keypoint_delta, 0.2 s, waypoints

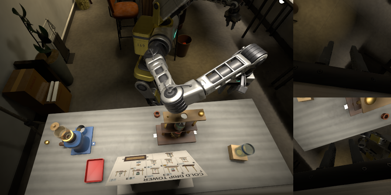R 343 552 362, 1 100 0, -100 1 3, 32. L 643 700 1069, 30 94 16, 47 0 -88, 40. Base. Camera 1705, -1 86 52, 100 2 0

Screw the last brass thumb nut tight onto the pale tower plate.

R500500498500500500500500500 L502500498499500500501500500 B467501451
